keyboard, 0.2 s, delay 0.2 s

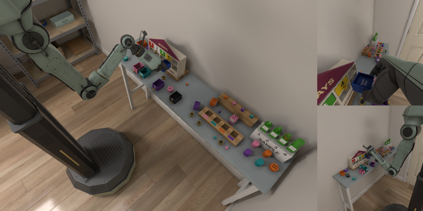R 3 856 860, 40 84 36, 66 1 -75, 27, tips 19 25 148, 20 88 150, 8 54 76, -14 51 67. Base. Camera 1008, -2 83 55, 100 2 0

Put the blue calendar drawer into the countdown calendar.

> d7 r1 x16
